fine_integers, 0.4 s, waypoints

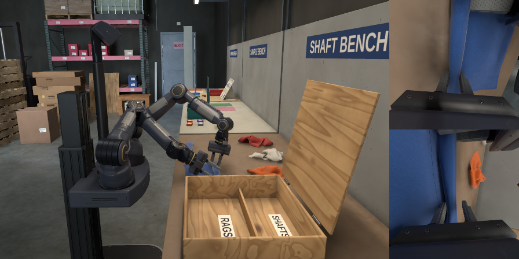R 514 -66 834, 86 -5 -50, 50 10 86, 38. L 519 76 820, -24 0 -97, -97 -2 24, 25. Base. Camera 410 -1435 1374, 0 97 -23, 100 -1 -1
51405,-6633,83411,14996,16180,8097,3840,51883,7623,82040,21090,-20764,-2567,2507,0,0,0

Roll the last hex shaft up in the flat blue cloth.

51307,-6651,83430,15012,16145,8107,4405,51886,7590,82109,21051,-20796,-2558,103,-4,-7,0
